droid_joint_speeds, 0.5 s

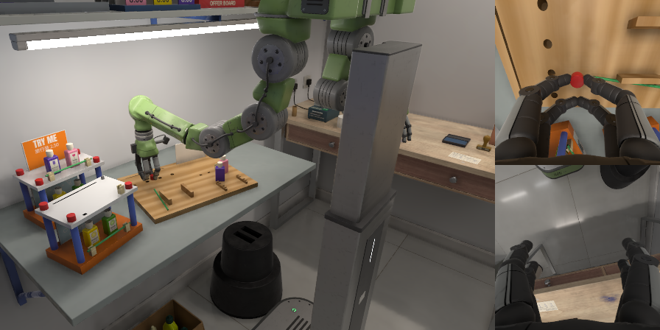R joints 100 -20 75 55 124 142 38, 10 -592 126, 0 0 -100, 97 -24 0, 126, tips 18 -74 147, 18 74 147, -18 74 147, -18 -74 147. L joints 11 12 34 59 133 131 107, 560 290 67, 1 0 -100, -97 24 -1, 14, tips 19 14 146, 18 -16 146, -18 -5 142, -18 6 142. Torso joints 846. Base. Camera -438 958 677, 57 -70 -44, -77 -64 2

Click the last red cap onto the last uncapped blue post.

[-0.01, 0.00, 0.00, 0.00, 0.00, 0.00, 0.00, 0.00, 0.000, 0.000, 0.000, 0.000, 0.000, 0.000, 0.000, 0.000, 0.000, 0.000, 0.000, 0.000, 0.37, -0.10, 0.64, -0.25, -0.42, 0.56, -1.17, 1.00, 0.000, 0.000, 0.000, 0.000, 0.000, 0.000, 0.000, 0.000, 0.000, 0.000, 0.000, 0.000, 0.000, 0.000, 0.000, 0.000]
